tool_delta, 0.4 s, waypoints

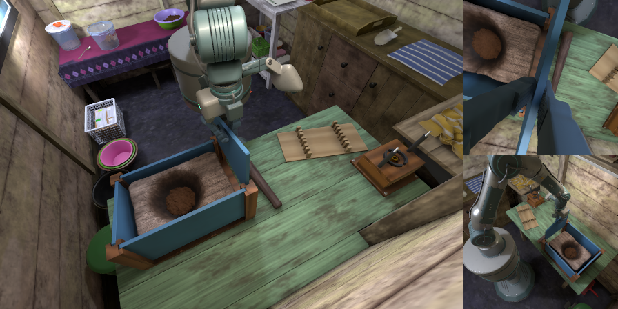R -26 415 343, 0 100 0, 91 -1 42, 9. Base. Camera 1504, -5 83 56, 100 6 0

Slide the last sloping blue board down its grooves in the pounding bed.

R500499591500500500491 B500500500
